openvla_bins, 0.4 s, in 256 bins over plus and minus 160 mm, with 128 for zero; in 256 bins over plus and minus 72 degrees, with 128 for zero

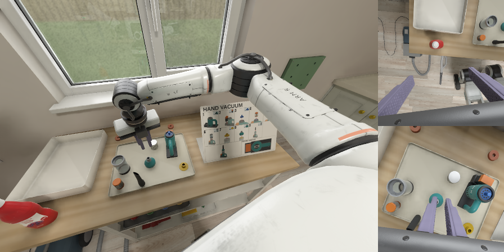R -177 76 521, -10 59 80, 87 -34 35, 19. L -455 119 169, 0 73 68, 88 -32 35, 128. Base. Head -28 43. Camera 1211, 0 -73 -68

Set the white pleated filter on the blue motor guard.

80 176 102 128 128 128 89 128 128 128 128 128 128 255 128 128 128 128 128
